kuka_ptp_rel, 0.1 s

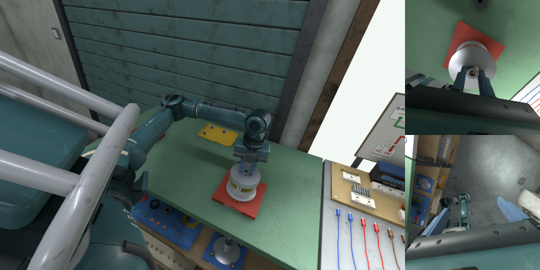R joints -15 133 39 94 -46 101 -151, 384 -317 322, 0 0 -100, 0 -100 0, 110. L joints 108 57 -98 98 101 -96 105, 466 297 132, 0 0 -100, 90 -43 0, 27. Torso joints 333. Base. Camera 202 -155 633, 17 80 -58, 98 -18 4

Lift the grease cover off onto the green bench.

R: PTP_REL {A1 -0.03, A2 -0.06, A3 -0.04, A4 0.14, A5 -0.05, A6 -0.12, A7 0.05}
L: PTP_REL {A1 1.39, A2 -2.40, A3 -0.12, A4 -1.78, A5 1.26, A6 -0.80, A7 -0.79}
L: GRIP(0.4)
SET_torso({t1 0.9})
